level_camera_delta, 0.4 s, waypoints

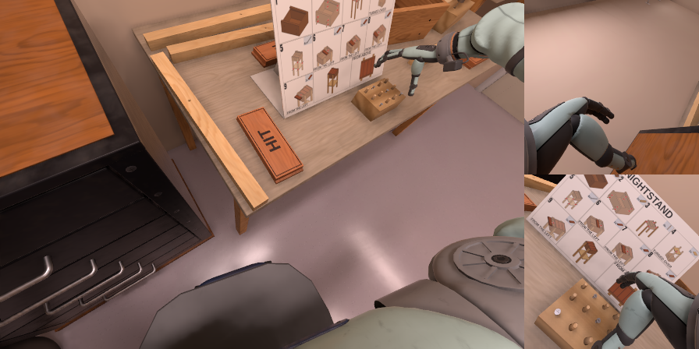R 408 375 485, -6 100 -5, -55 1 84, 81, tips 13 -24 95, 18 102 96, 3 103 98. L -382 129 239, -3 71 71, 4 71 -71, 64, tips 13 -1 104, 18 -78 105, 3 -78 106. Base. Head -19 47. Camera 1184, 9 90 42, 99 -10 0

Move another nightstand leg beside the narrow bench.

R499500500t500499501i500500500m500499500 L499356500500500500501t499501500m500499500 B500500500
